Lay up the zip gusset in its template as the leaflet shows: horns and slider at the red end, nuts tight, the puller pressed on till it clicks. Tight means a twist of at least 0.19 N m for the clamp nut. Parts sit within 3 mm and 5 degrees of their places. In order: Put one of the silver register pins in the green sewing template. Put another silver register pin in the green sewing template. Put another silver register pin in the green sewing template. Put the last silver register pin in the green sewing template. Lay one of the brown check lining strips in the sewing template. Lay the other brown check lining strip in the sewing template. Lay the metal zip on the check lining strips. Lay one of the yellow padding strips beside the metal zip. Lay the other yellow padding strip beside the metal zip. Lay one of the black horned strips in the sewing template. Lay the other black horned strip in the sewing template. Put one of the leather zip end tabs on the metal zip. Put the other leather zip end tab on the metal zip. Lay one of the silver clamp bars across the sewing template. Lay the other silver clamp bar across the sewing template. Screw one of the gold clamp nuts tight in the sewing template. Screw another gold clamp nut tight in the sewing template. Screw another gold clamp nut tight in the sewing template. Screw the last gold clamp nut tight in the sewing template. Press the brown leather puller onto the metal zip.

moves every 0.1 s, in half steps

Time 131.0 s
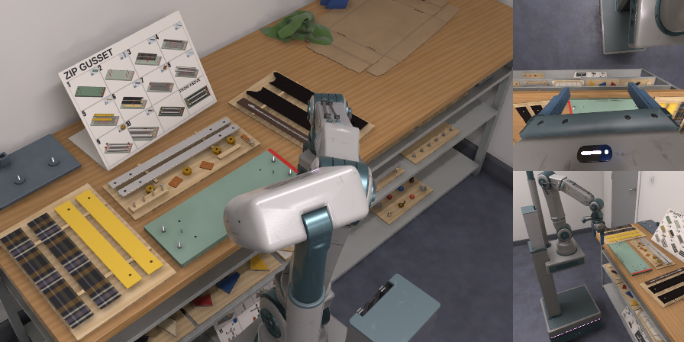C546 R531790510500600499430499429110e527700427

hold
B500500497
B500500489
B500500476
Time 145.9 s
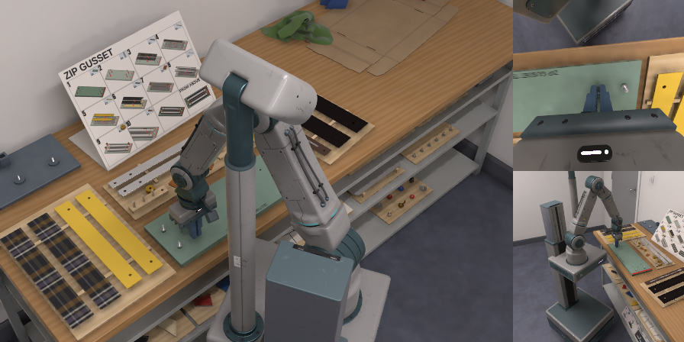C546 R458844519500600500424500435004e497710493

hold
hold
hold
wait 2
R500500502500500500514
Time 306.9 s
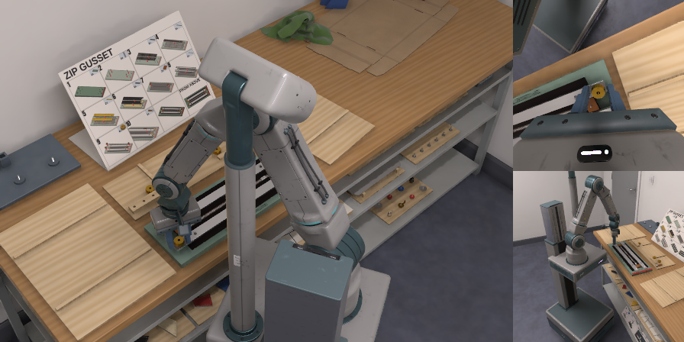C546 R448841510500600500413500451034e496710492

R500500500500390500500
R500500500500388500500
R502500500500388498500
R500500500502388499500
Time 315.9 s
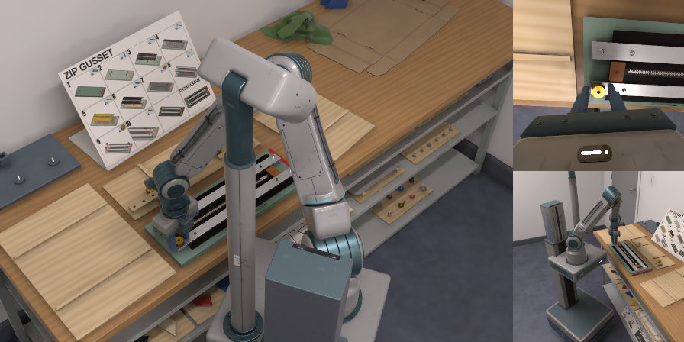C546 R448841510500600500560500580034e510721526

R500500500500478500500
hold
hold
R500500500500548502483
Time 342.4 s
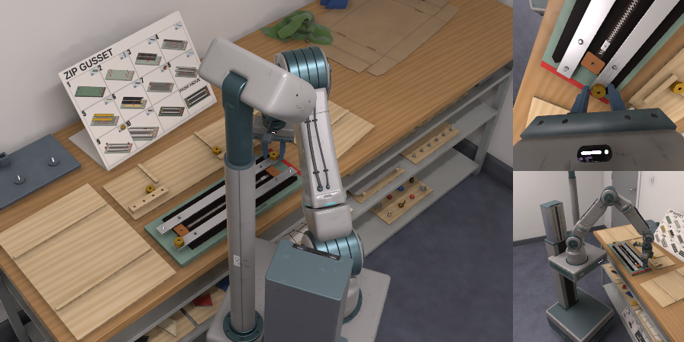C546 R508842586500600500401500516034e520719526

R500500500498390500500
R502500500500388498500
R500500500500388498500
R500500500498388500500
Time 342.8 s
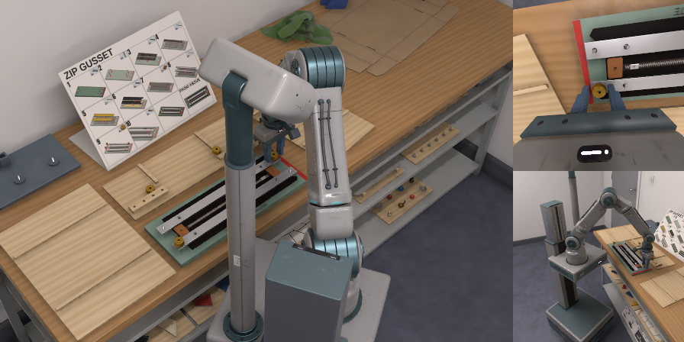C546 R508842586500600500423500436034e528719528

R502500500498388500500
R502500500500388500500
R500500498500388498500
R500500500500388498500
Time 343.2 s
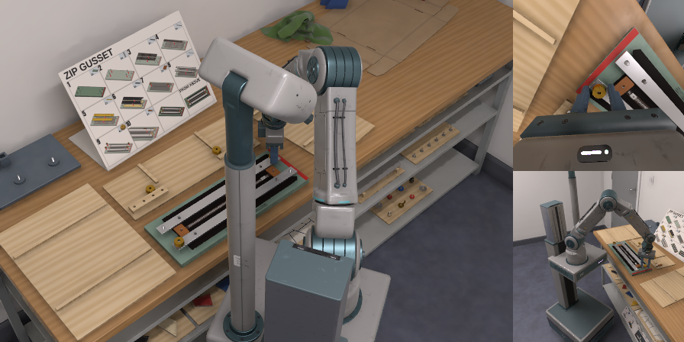C546 R508842586500600500508500400034e537721530

R500502500498390500500
R500500500498390500500
R500500500500388498500
R500500500500388498500
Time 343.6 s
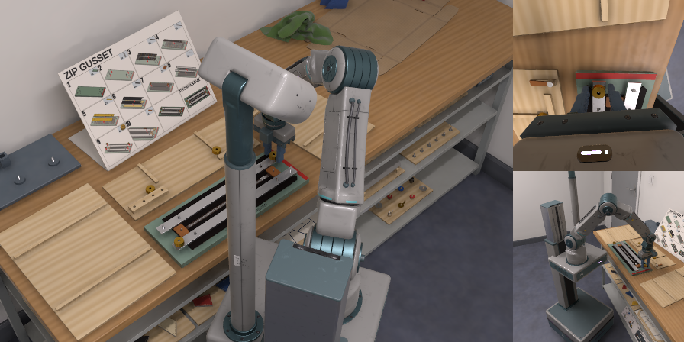C546 R508842586500600500580500440034e545723532

R502500500498388500500
R502500500498396500500
R500500500500436500500
R498500500500478500500
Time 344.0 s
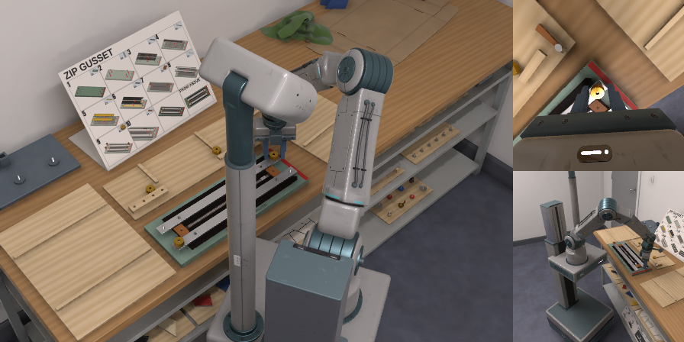C546 R508842586500600500600500506034e553727534

hold
hold
R500500498500548500483
R500500498502594500500e459480490
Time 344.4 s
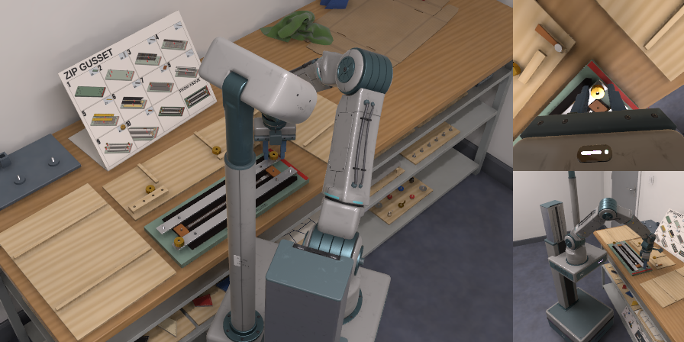C546 R508842586500600500600500494029e551726534

R498500500501612502500
R502500500501614502500
R500500500500612502500
R500500500500612500500
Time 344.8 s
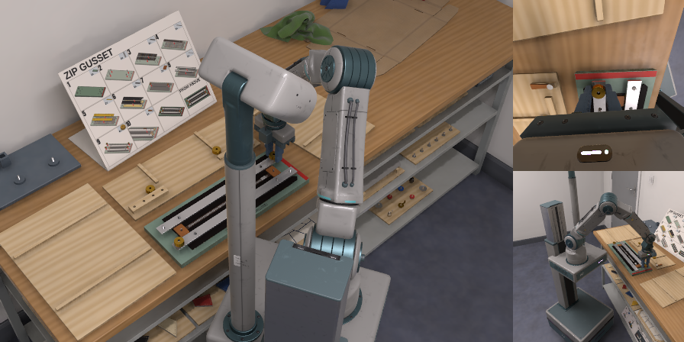C546 R508842586500600500561500421025e542722531

R500500500502612500490
R500500500502612500500
R500500502501612502500
R500500502502612500500
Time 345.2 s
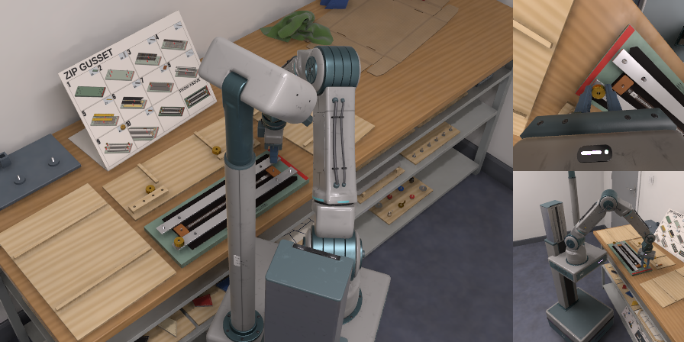C546 R508842586500600499480499402025e534720529

R500500502502612500500
R500500502502612500500
R500500502502612500500
R499500504502612500500
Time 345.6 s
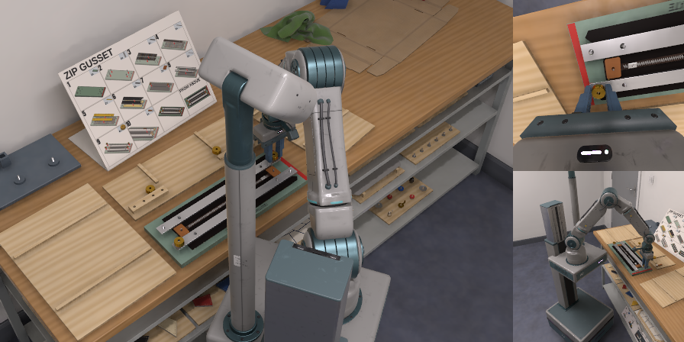C546 R508842586500600499419500441025e526719528

R499500504502612500500e457500489
R499500504502612500500
R499500504502612500500
R501500502502612500500
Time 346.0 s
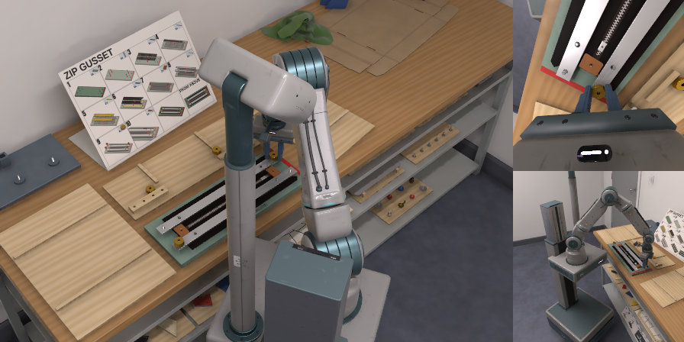C546 R508842586500600499403501522025e518720526

R501500502502612500500
R501502502502612500500
R501502502502612500500
R501502502502612500500
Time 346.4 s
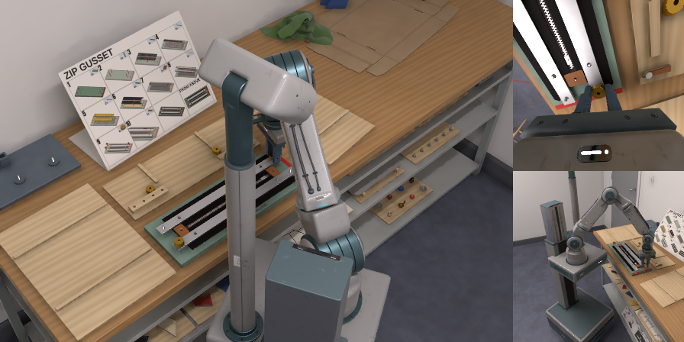C546 R508842586500600499453501588025e510721524

R502502500502612500500
R502502500502612500500
R502502500502612500500
R500502498500612500500
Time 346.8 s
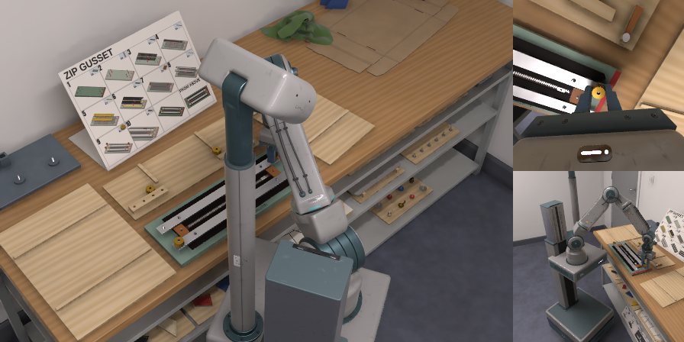C546 R508842586500600500545500589025e502723522

R500502498500612500500e451518492
R500504498500604500500
R500502498500564500500
hold
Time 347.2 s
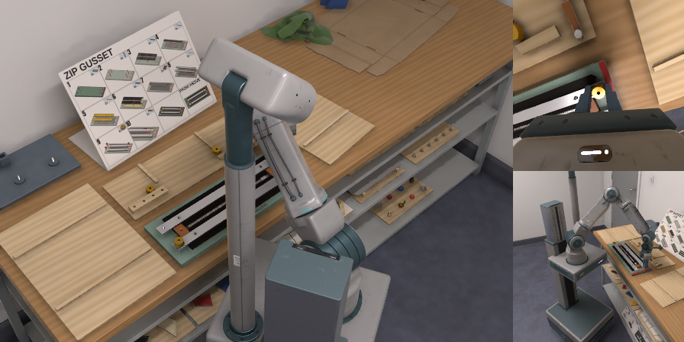C546 R508842587500600500592500539025e493726521

R500502498498502500500
hold
hold
R500502498500492500514
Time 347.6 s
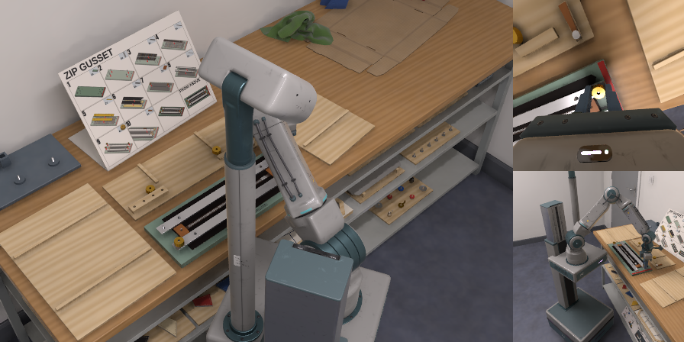C546 R508842587500600500593500538025e493726521

R500502498500452500509
R500502498500410498500
R502500500500392498500
R500500500500388500500
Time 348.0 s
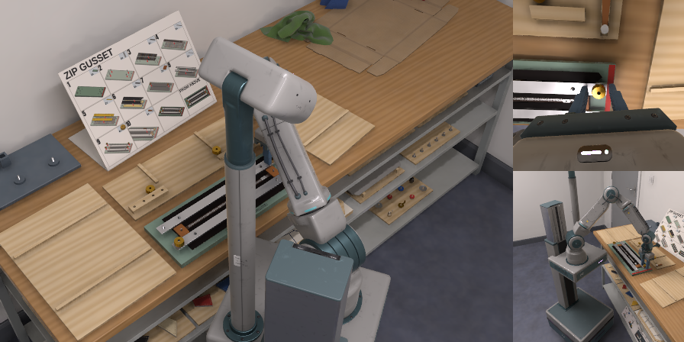C546 R508842586500600500558500581039e499723522

R502500500500388500500
R502500500500388500500
R500500500500388498500
R500498500500388498500
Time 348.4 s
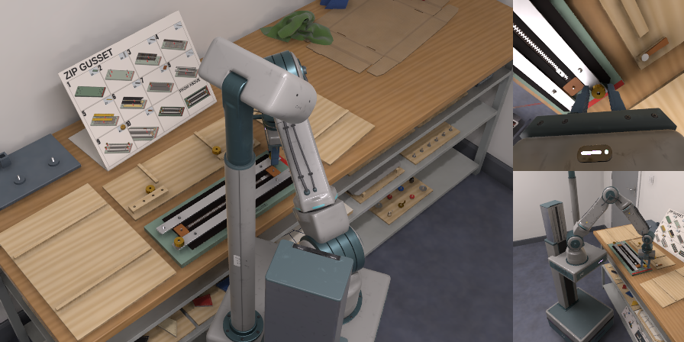C546 R508843586500600500477500597034e508721524

R500498500500388500500
R501500502500388500500
R502500500500388498500
R500500500499388498500
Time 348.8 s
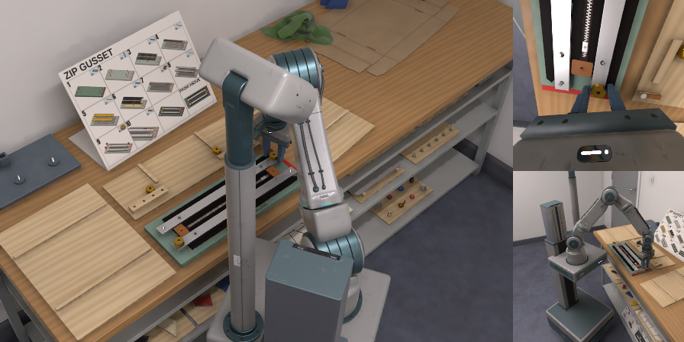C546 R508843586500600500417500556034e516719525

R500500500499388498500
R502500500500388500500
R500500498500388500500
R500500500499388498500
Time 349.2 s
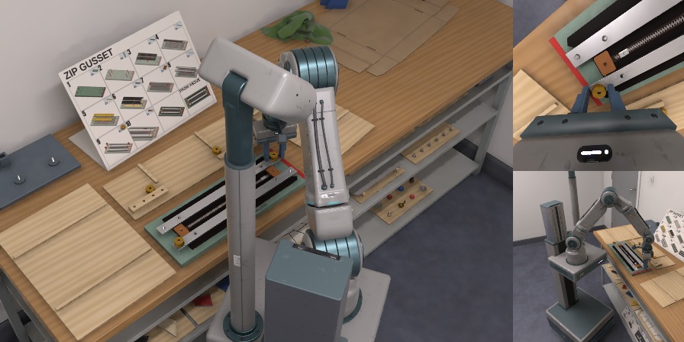C546 R508842586500600500407500464034e525719527

R500500500499388498500
R500500500500390500500
R502500500500390500500
R502500500499388498500
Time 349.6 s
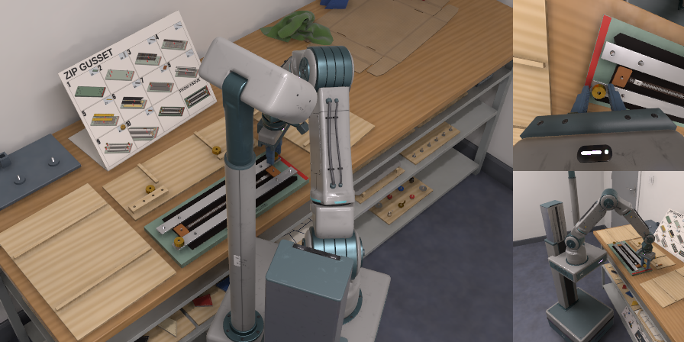C546 R508842586500600500456500410034e533720529

R500500500499388498500
R500500500500388500500
R500500500500388500500
R500500500499388498500
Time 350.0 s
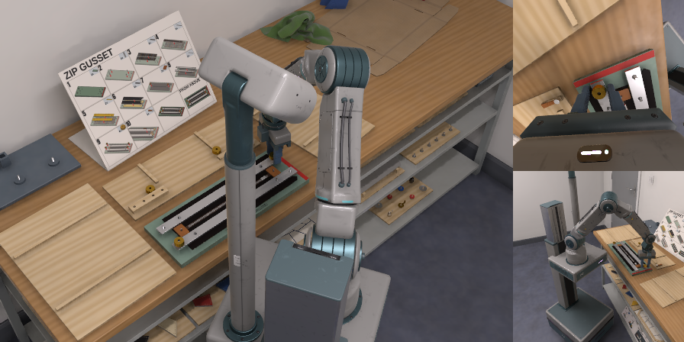C546 R508842586500600500549500413034e541722531

R500502500499388498500
R502502500500388500500
R502500499500390500500
R500500498498396500500
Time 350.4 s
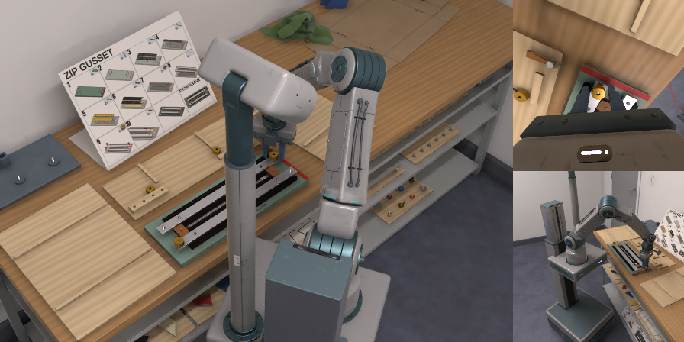C546 R508842586500600500598500479034e550725534

R500500500498436500500
R500500500500478500500
hold
hold
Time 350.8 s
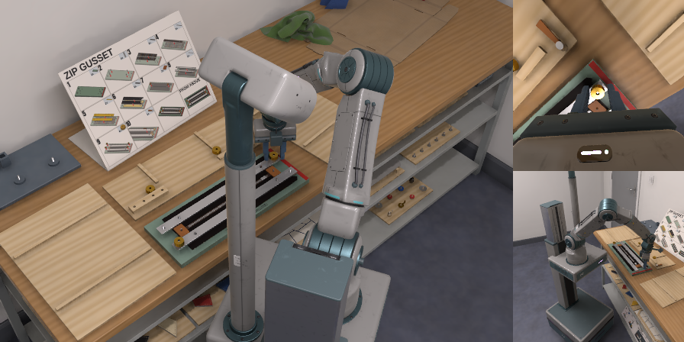C546 R508842586500600500600500508034e553727534

hold
R500500500500548500484
R500500500502596500500e459480490
R500500502502612500500
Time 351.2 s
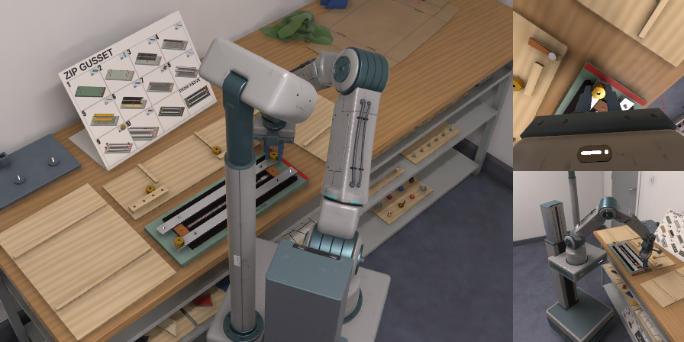C546 R508842586500600500599500484024e549725533

R502500500501612502500
R500500500501612502500
R500500500500612500492
R500500500500612500500
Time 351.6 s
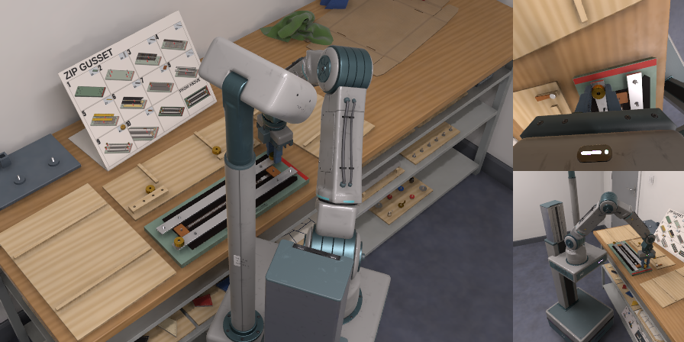C546 R508843586500600500543499410024e540722531

R500500502502612500500
R500500502501612502500
R500500502501612502500
R500500502502612500504
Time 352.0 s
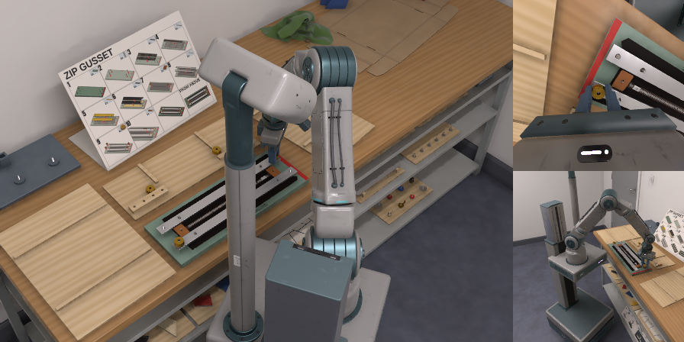C546 R508843586500600499460499408023e532720529

R500500502502612500500
R500500502502612500500
R499500504502612500500e455498489
R499500504502612500500
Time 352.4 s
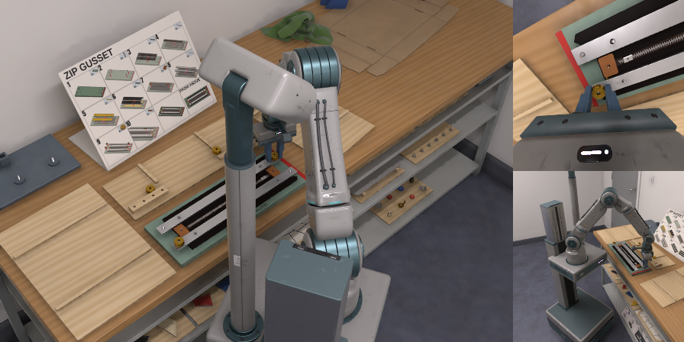C546 R508843586500600499409500459023e524719527

R499500504502612500500
R499500504502612500500
R500500502502612500500
R500500502502612500500
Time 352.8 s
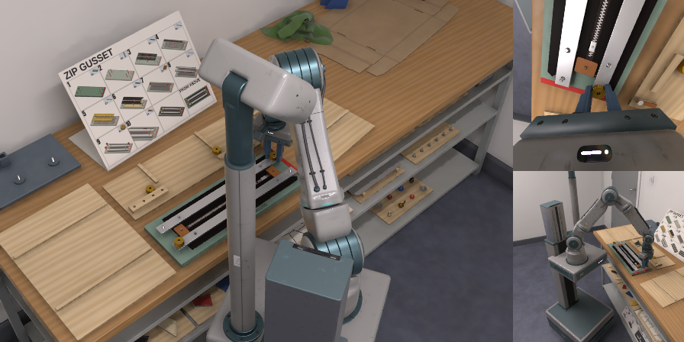C546 R508843586501600499414501552023e515720525

R500500502502612500500
R500500502502612500500
R501502502502612500500
R502502500502612500500
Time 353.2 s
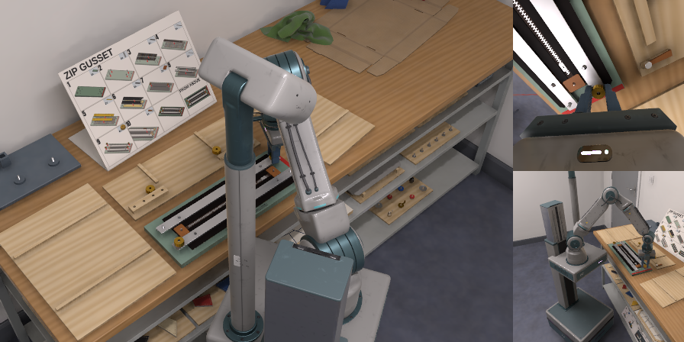C546 R508843586500600499482501598023e507721524

R500502500502612500500
R500502500502614500500
R500502500500608500500
R500500500500466500500
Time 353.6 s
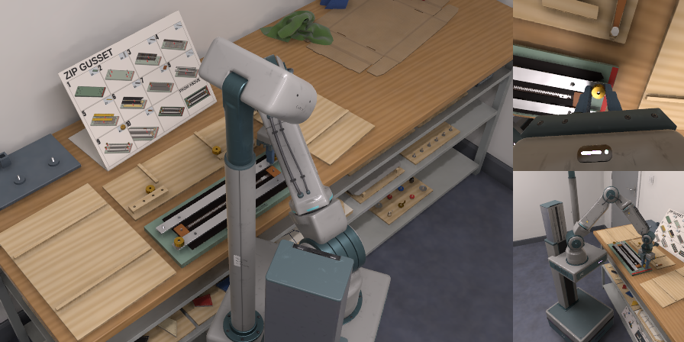C546 R508843586500600500561500579026e500723522

R500500500500420500490
hold
hold
hold
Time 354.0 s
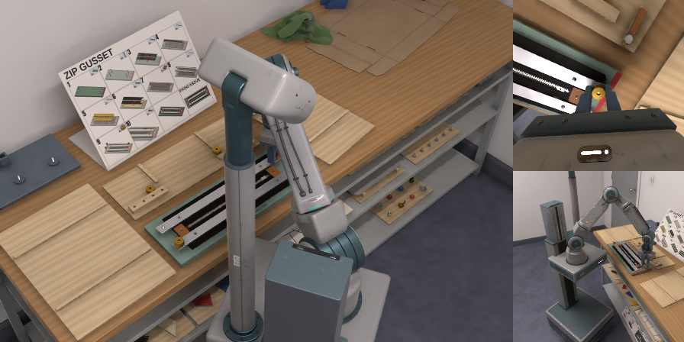C546 R508843586499600500531501595023e503722523

R502500499500498500514
R502500499500498500509
hold
hold
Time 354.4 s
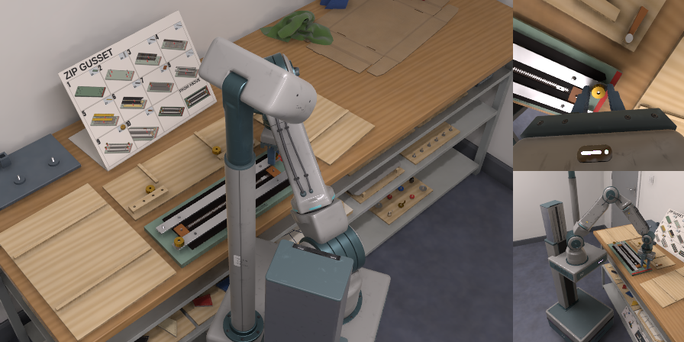C546 R508843586499600500530501595032e503722523

hold
hold
hold
R500484500
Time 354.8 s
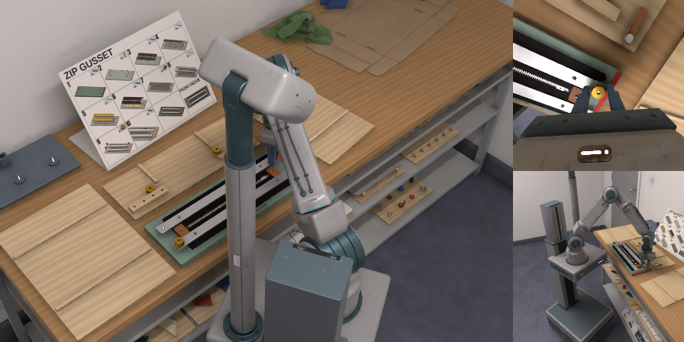C546 R508843586499600500530501595032e503722523

R498470500
R496468501500490500500
R491476504500474498500
R482488506500450498500
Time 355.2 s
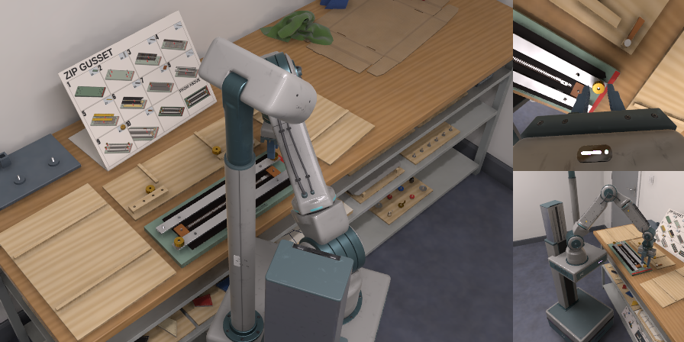C546 R507837587500600500521500598032e504720520

R473496508500426500500
R464498512498412500500
R453500515498406500500
R444500517500404500500
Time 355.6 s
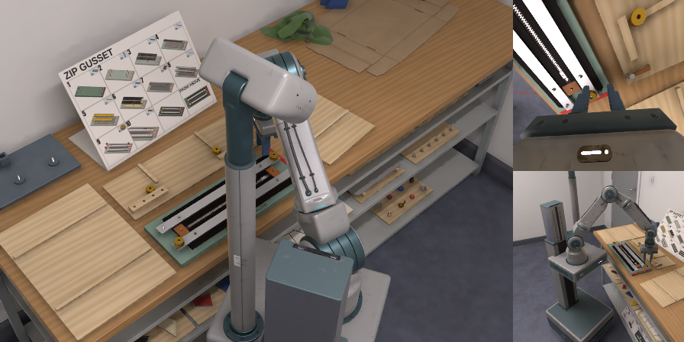C546 R500836588500600499468501595032e506720522

R442500518500404500500
R440500518500404500500
R440500518500402500500
R440500518500402500500
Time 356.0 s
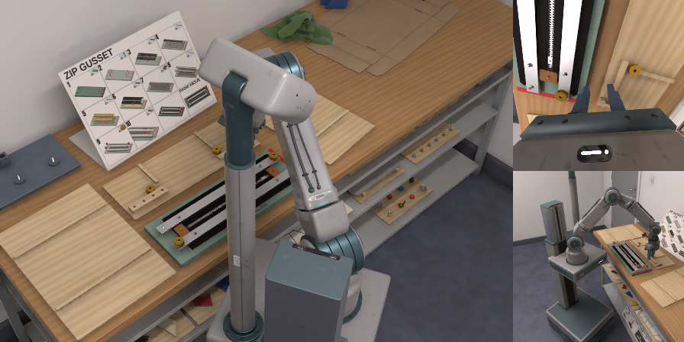C546 R487836592501600499413501548032e507723526

R442500518500404500500
R442500516502404500500
R449500514500404500500
R457498514500408500500
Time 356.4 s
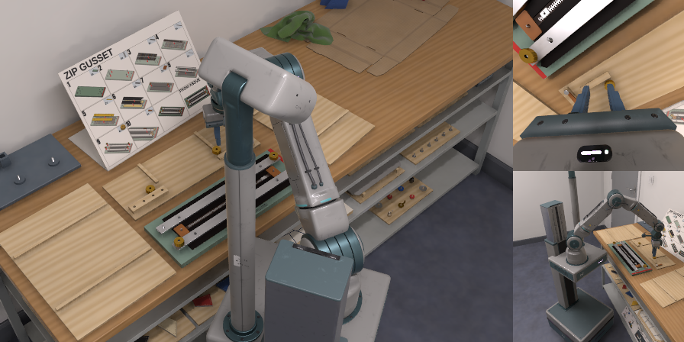C546 R474836596501600500403500476032e507728531

R467500510500418500500
R478500507500438500500
R487502503500462500500
R495502503500482500500
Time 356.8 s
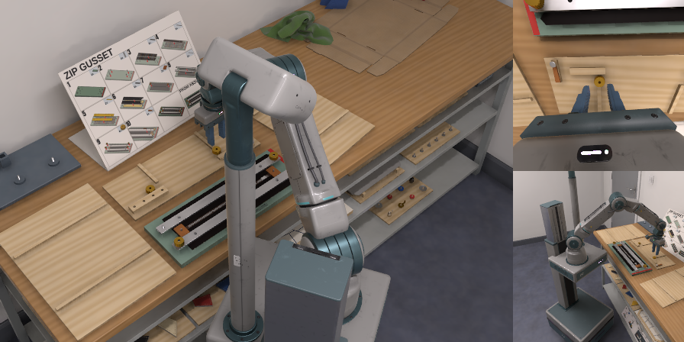C546 R468836598500600499429500429032e508731534

hold
hold
hold
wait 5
R499508498
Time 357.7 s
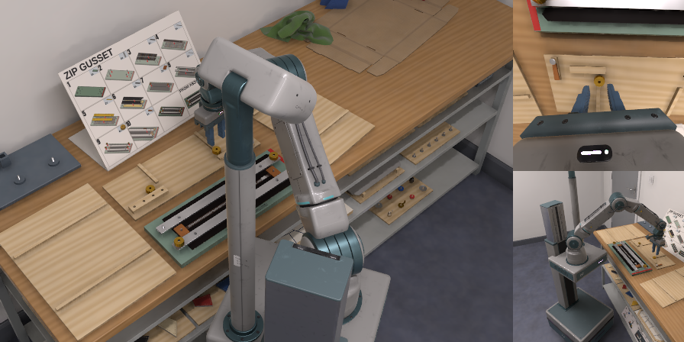C546 R468837598500600500433500426032e508731534

R499520496502500500500
R499536496
R500546500
R500540502
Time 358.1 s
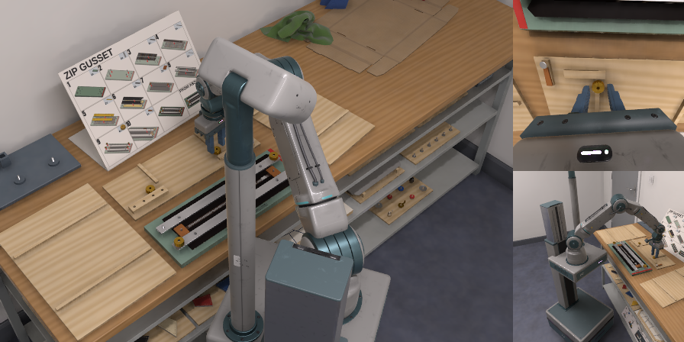C546 R467845597500600500433500426032e507733536

R500526500
R500512498
hold
hold
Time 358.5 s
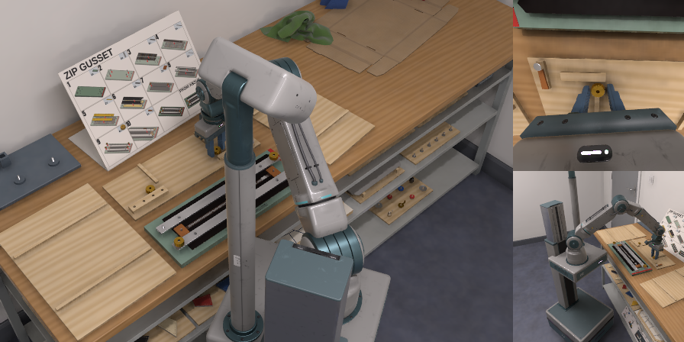C546 R467847597500600500433500426032e506735538

R502498500500500500486
hold
R500500500
hold
R500500500500500500492
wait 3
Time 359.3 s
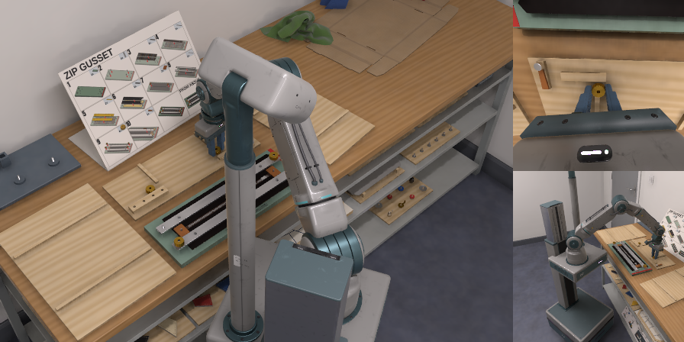C546 R467847597500600500433500426025e506735538

R500482500
R500462498500498500500
R497444489500486500500
R491440477500470500500
